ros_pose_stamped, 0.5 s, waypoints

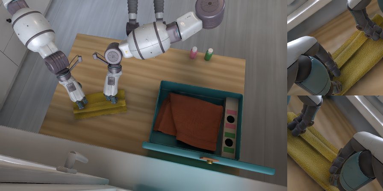R 800 -323 789, 0 -1 -100, 91 41 0, 1, tips 22 49 151, 30 69 153, 6 73 154. L 775 -165 789, 0 0 -100, -99 12 0, 12, tips 21 -42 153, 30 -74 155, 6 -74 154. Camera 1217 38 1873, -37 -4 -93, 0 100 -4
right_pose: {position: {x: 0.8003, y: -0.3227, z: 0.7892}, orientation: {x: 0.544, y: 0.839, z: -0.002, w: 0.003}}
right_gripper: {position: 0.0011}
right_thumb: {thumb_x: 0.0220, thumb_y: 0.0492, thumb_z: 0.1512}
right_index: {index_x: 0.0300, index_y: 0.0687, index_z: 0.1535}
right_middle: {middle_x: 0.0057, middle_y: 0.0726, middle_z: 0.1537}
left_pose: {position: {x: 0.7746, y: -0.1654, z: 0.7890}, orientation: {x: 0.663, y: -0.748, z: -0.001, w: 0.001}}
left_gripper: {position: 0.0117}
left_thumb: {thumb_x: 0.0212, thumb_y: -0.0421, thumb_z: 0.1531}
left_index: {index_x: 0.0300, index_y: -0.0741, index_z: 0.1547}
left_middle: {middle_x: 0.0057, middle_y: -0.0742, middle_z: 0.1544}

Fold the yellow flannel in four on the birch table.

right_pose: {position: {x: 0.8004, y: -0.3227, z: 0.7872}, orientation: {x: 0.544, y: 0.839, z: -0.002, w: 0.003}}
right_gripper: {position: 0.0068}
right_thumb: {thumb_x: 0.0217, thumb_y: 0.0451, thumb_z: 0.1524}
right_index: {index_x: 0.0300, index_y: 0.0709, index_z: 0.1539}
right_middle: {middle_x: 0.0057, middle_y: 0.0736, middle_z: 0.1547}
left_pose: {position: {x: 0.7746, y: -0.1654, z: 0.7870}, orientation: {x: 0.663, y: -0.748, z: -0.002, w: 0.001}}
left_gripper: {position: 0.0139}
left_thumb: {thumb_x: 0.0211, thumb_y: -0.0401, thumb_z: 0.1530}
left_index: {index_x: 0.0300, index_y: -0.0746, index_z: 0.1541}
left_middle: {middle_x: 0.0057, middle_y: -0.0746, middle_z: 0.1543}
